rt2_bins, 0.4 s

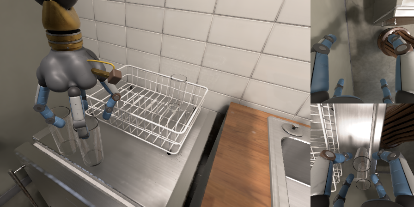R 437 -180 1022, 0 0 -100, -5 100 0, 88, tips 0 -54 179, 54 0 179, 0 54 179, -53 0 179. L 571 373 1170, 0 0 -100, 0 -100 0, 195, tips 0 110 179, 110 0 179, 0 -110 179, -110 0 179. Camera 75 -241 1309, 77 -27 -58, -29 -95 7

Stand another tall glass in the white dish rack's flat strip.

0 128 127 98 128 128 129 141 128 128 128 128 128 128 128 128 128 128 128 128 128 128 128 128 128 128 0 128 128 128 128 128 128 128 128 128 128 128 128
